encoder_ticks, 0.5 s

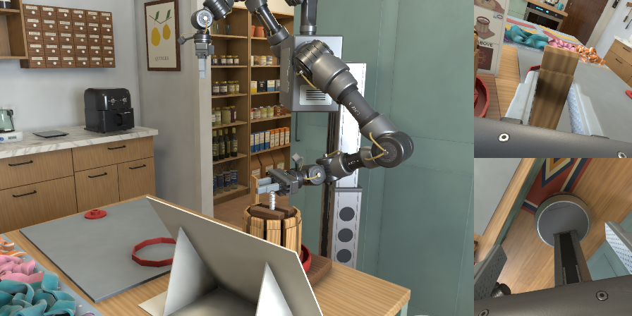R joints 148 -6 -132 100 -31 50 -159, 447 -8 522, 0 0 -100, 0 -100 0, 110. L joints -43 30 -32 123 69 5 23, 257 412 188, 90 44 -6, 44 -89 14, 33. Torso joints 909. Base. Camera 339 1630 563, -2 -97 -22, -100 2 0
3736,1984,545,3188,1698,2613,234,110,1554,2384,1688,3448,2831,2109,2312,33,909,0,0,2048

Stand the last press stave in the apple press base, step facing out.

3735,1984,545,3188,1698,2613,233,110,1444,2239,1887,3456,2837,2136,2285,0,909,0,0,2048
